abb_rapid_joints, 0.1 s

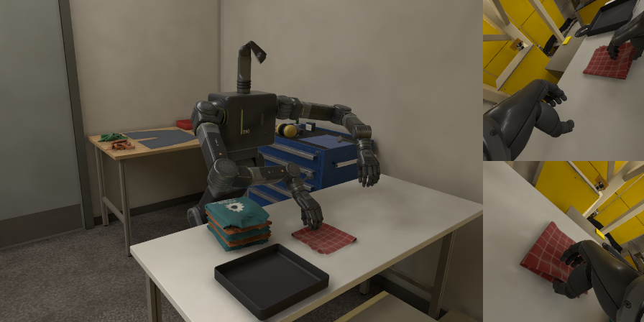R joints 57 18 -91 101 13 -83 90, 448 9 830, 10 0 -99, 99 -1 10, 45, tips 14 17 124, 21 77 125, 4 77 125, -13 78 122, -27 80 109. L joints 68 70 -77 108 79 -43 2, 477 280 963, 7 -5 -100, -81 58 -8, 45, tips 15 -17 124, 21 -76 125, 4 -77 125, -12 -77 121, -28 -80 109. Torso joints 344. Base. Camera 1322 -999 1482, -77 57 -29, 60 80 2
T_ROB_R: MoveAbsJ [57.3,17.9,-91.2,101.0,13.3,-83.2,89.8], vmax, fine, tool0;
T_ROB_R: g_MoveTo 45.2;
T_ROB_R: Set_thumb [14.5,16.9,123.9];
T_ROB_R: Set_index [21.2,76.9,125.1];
T_ROB_R: Set_middle [3.9,77.2,125.4];
T_ROB_R: Set_ring [-12.6,77.8,121.8];
T_ROB_R: Set_little [-27.1,79.8,109.3];
T_ROB_L: MoveAbsJ [68.4,70.4,-76.7,107.7,79.0,-43.3,2.3], vmax, fine, tool0;
T_ROB_L: g_MoveTo 44.7;
T_ROB_L: Set_thumb [14.5,-17.0,124.1];
T_ROB_L: Set_index [21.0,-76.3,125.5];
T_ROB_L: Set_middle [3.6,-77.1,125.4];
T_ROB_L: Set_ring [-12.4,-77.2,121.3];
T_ROB_L: Set_little [-27.9,-79.7,109.2];
Set_torso [343.6];
Set_base [0.0,0.0,0.0];

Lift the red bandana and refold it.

T_ROB_R: MoveAbsJ [56.9,17.9,-91.4,100.7,12.9,-82.9,90.0], vmax, fine, tool0;
T_ROB_R: g_MoveTo 45.3;
T_ROB_R: Set_thumb [14.7,17.5,124.0];
T_ROB_R: Set_index [21.2,76.2,125.1];
T_ROB_R: Set_middle [3.9,77.3,125.4];
T_ROB_R: Set_ring [-12.6,77.2,121.9];
T_ROB_R: Set_little [-27.0,79.7,109.3];
T_ROB_L: Set_thumb [14.8,-17.4,124.2];
T_ROB_L: Set_index [21.0,-76.5,125.5];
T_ROB_L: Set_middle [3.7,-77.3,125.4];
T_ROB_L: Set_ring [-12.3,-76.5,121.3];
T_ROB_L: Set_little [-27.9,-79.9,109.1];
Set_base [0.1,-0.1,0.0];
